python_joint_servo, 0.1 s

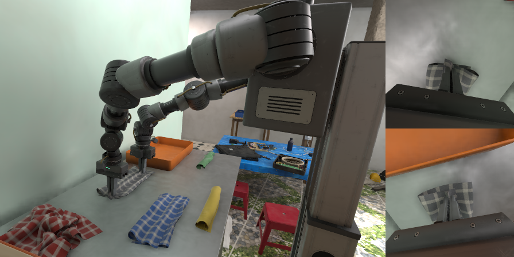R joints 71 -16 -146 20 -48 35 52, 628 -71 20, 0 0 -100, -99 -14 0, 2. L joints 76 5 -121 52 -55 7 61, 596 148 20, 1 0 -100, 99 14 1, 2. Torso joints 835. Base. Camera 34 686 452, 40 -89 -21, -90 -43 8
right.servo_j([1.240, -0.283, -2.548, 0.349, -0.840, 0.616, 0.902])
right.gripper.move(0.002)
left.servo_j([1.322, 0.087, -2.116, 0.904, -0.966, 0.125, 1.069])
left.gripper.move(0.002)
torso.move(0.835)
base.move(0.000, 0.000, 0.000)

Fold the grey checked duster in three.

right.servo_j([1.238, -0.284, -2.555, 0.345, -0.836, 0.621, 0.906])
right.gripper.move(0.012)
left.servo_j([1.323, 0.090, -2.114, 0.910, -0.967, 0.123, 1.071])
left.gripper.move(0.012)
